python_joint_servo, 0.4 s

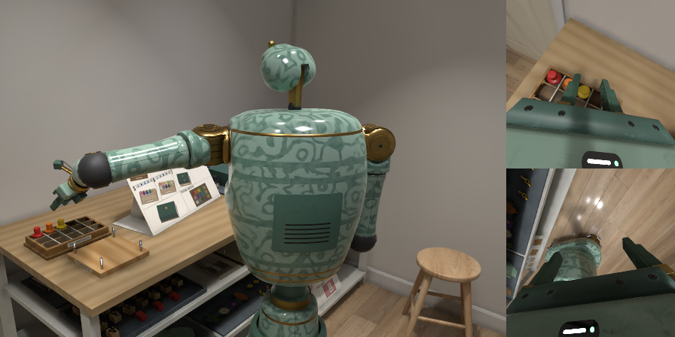R joints 1 -1 -4 101 38 -117 43, 350 -216 691, 0 0 -100, 0 -100 0, 110. L joints 102 120 -113 108 51 -57 -92, 273 731 959, 37 62 -69, 86 -51 1, 36. Torso joints 335. Base. Camera -1188 278 1573, 94 -12 -32, -12 -99 2
right.servo_j([0.025, -0.016, -0.068, 1.758, 0.665, -2.049, 0.753])
right.gripper.move(0.110)
left.servo_j([1.780, 2.096, -1.974, 1.886, 0.888, -1.001, -1.597])
left.gripper.move(0.036)
torso.move(0.335)
base.move(0.000, 0.000, 0.000)

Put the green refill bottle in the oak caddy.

right.servo_j([0.025, -0.017, -0.067, 1.762, 0.667, -2.053, 0.754])
left.servo_j([1.731, 1.887, -1.630, 1.765, 1.383, -1.466, -1.557])
